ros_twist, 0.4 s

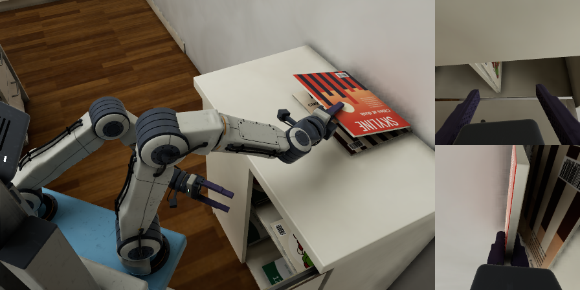R 717 -577 918, 91 -34 -21, -17 16 -97, 7. L 536 -331 605, -5 -99 -15, -2 -15 99, 80. Camera -51 -530 1540, 63 25 -73, 35 -94 -2

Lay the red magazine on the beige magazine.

right_twist: {linear: {x: 0.000, y: 0.000, z: 0.001}, angular: {x: -0.01, y: -0.01, z: -0.01}}
right_gripper: {position: 0.000}
left_twist: {linear: {x: -0.021, y: -0.129, z: -0.141}, angular: {x: 0.19, y: 0.03, z: 0.51}}
left_gripper: {position: 0.080}
